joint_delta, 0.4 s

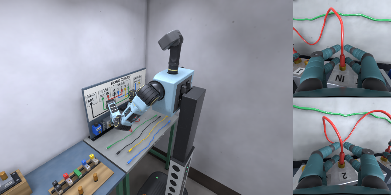R joints 24 4 -26 75 27 -93 -69, 471 -77 95, -8 23 -97, -5 97 23, 7, tips 19 -12 130, 19 11 130, -19 14 131, -19 -15 131. L joints 29 13 -38 74 39 -90 -61, 474 92 95, -9 -19 -98, 3 98 -20, 7, tips 19 12 130, 19 -11 130, -19 -14 130, -19 15 131. Torso joints 926. Base. Camera -306 810 892, 50 -74 -45, -82 -58 4

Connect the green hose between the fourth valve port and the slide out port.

R365565519751444494607518t500491500i500509501m500507501r500494500 L393579523729443505619518t500508500i500490500m500494500r500505500 B500500500
